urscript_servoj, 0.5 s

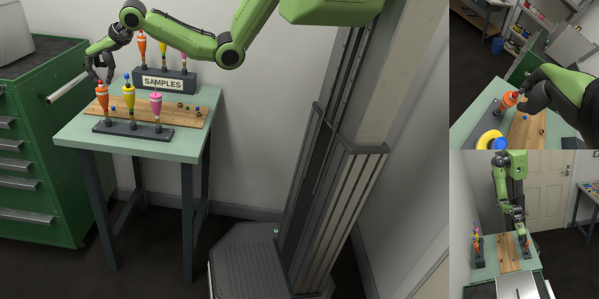R joints 19 8 95 -76 14, 594 -224 161, 5 2 -100, 97 -24 4, 19, tips 15 30 124, 24 64 125, 6 64 125, -10 40 65. Torso joints 852. Base. Camera 360 676 548, -14 -80 -59, -99 13 7
servoj([0.3399, 0.1397, 1.6590, -1.3248, 0.2496])
rq_move(205)
set_thumb([0.015, 0.030, 0.124])
set_index([0.024, 0.064, 0.125])
set_middle([0.006, 0.064, 0.125])
set_ring([-0.010, 0.040, 0.065])
set_torso([0.852])
set_base([0.000, 0.000, 0.0000])

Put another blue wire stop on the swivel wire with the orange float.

servoj([0.3042, 0.2535, 1.4093, -1.0679, 0.4489])
rq_move(211)
set_index([0.024, 0.063, 0.125])
set_middle([0.006, 0.063, 0.125])
set_base([0.000, 0.000, -0.0001])
